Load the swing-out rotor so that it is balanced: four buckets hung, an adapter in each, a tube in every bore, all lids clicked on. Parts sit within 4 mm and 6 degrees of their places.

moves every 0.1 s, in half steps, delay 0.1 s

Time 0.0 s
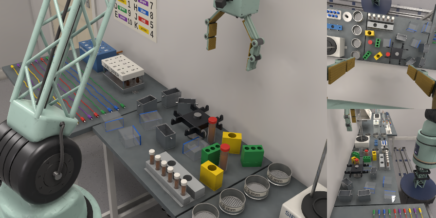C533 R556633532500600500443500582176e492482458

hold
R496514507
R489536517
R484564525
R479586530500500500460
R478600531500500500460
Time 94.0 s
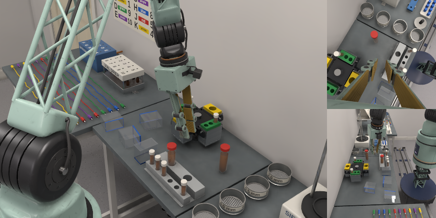C533 R522687506519597487439501421030e486494483

R484510388496562503500
R487512388496560503500
R487512388496560503500
R487516392496560500500
R490528415496548500500
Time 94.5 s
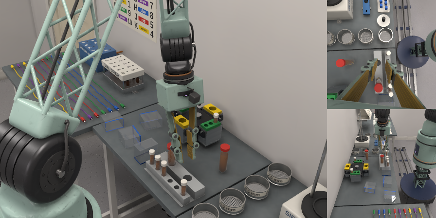C533 R519689478509597479407501464030e494492475

R493542443496530503500
R497536473496514503500
R500516488
R498502499
R500500500498500499500
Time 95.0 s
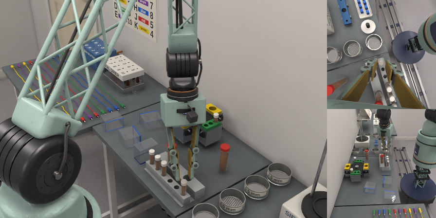C533 R518696467504597477401500483030e504497474

hold
R500500500
hold
R501510503
R501522503
R502532501
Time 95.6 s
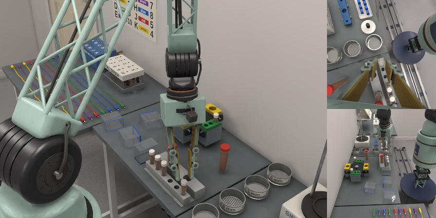C533 R518696468504597476401500483031e504497475

R500532500500500500482
R500522500
hold
hold
R500500500
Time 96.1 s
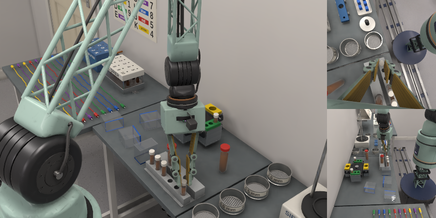C533 R518703468504597476401500483019e508503480

hold
R500498500
R500472500500500500490
R500440500
R499412502500498500500
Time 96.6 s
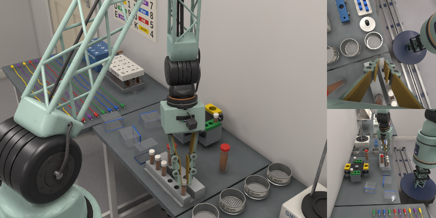C533 R518701468504597476401500483018e507501479

R500400504500496500500
R500404525497486501500
R503416552497472501500
R507444582497456501500
R509472599497446501500
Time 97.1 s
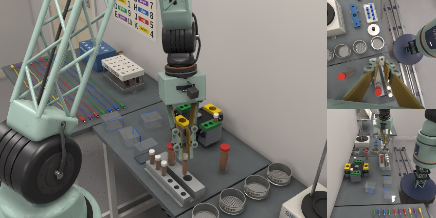C533 R518677473507597477404501473018e490483462

R510492611500440500500
R509498612500438500500
R510500611504436500500
R510502611504436500500
R510500611504438500500
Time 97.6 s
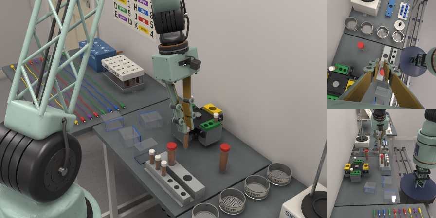C533 R520673500517597481430499428018e481485471

R509498612504438500500
R509500612504436500500
R509500612504438500500
R509498612504438500500
R510500611504438500500
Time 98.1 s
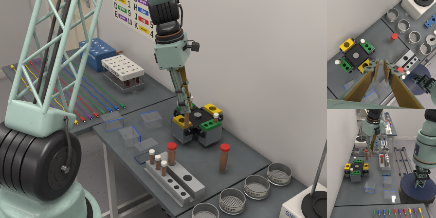C533 R522673528523597493479498402018e477489480

R510500611504436500500
R510500613504436500500
R509500608504438500500
R509500603504442500500
R507510586506452501500
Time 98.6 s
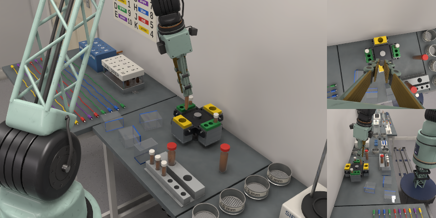C533 R523673557523597505533497406018e477495488

R506530563506464501500
R506534535505478498500
R504518514
R501504503
R501500498502500501500
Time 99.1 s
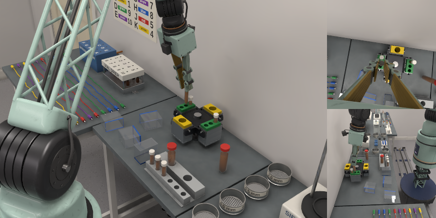C533 R524677571520597513558499418018e480501494

hold
hold
hold
R501508503
R501516503
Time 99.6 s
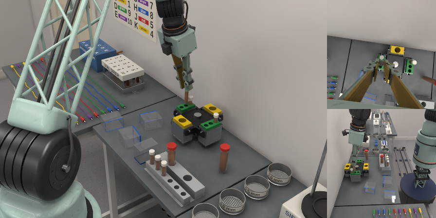C533 R524677571520597514558500418018e480501494

R499526502
R500534500
R500544500
R501550498
R500540500
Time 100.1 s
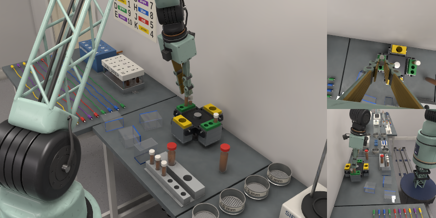C533 R524685571520597514558500418018e482505498

R500530500
R500514500
R498506499
hold
hold
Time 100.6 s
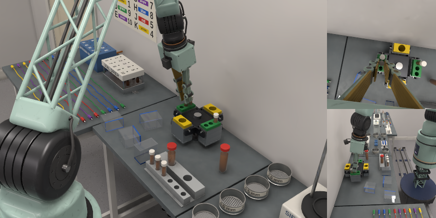C533 R524691571520597514558500418018e483509502

hold
hold
hold
hold
R500500500500500500512
